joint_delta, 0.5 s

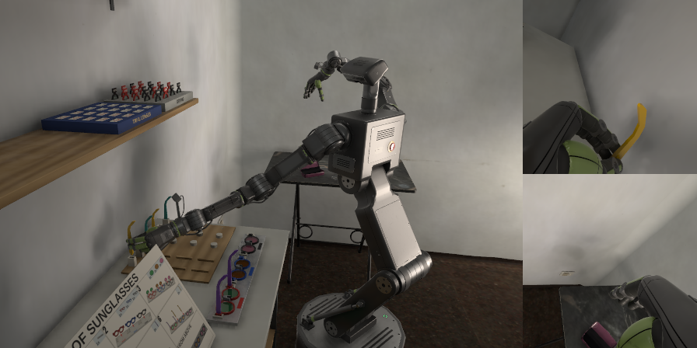R joints 118 43 -77 100 -95 98 -124, 481 -178 453, 0 0 -100, 100 0 0, 96, tips 15 -12 123, 21 106 124, 4 106 125, -13 107 122, -28 104 102. L joints 38 38 98 47 17 -15 15, 268 925 104, 72 61 -32, 64 -76 -1, 0, tips 14 -41 124, 23 -55 125, 6 -54 125, -10 -41 58, -22 -41 52. Torso joints 453. Base. Camera -909 1369 782, 71 -61 -34, -65 -76 1

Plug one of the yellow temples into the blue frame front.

R499500500501500500501500 L549464538629457411475500t506460475i497519490m499520487r500499499l500500500 B500500500
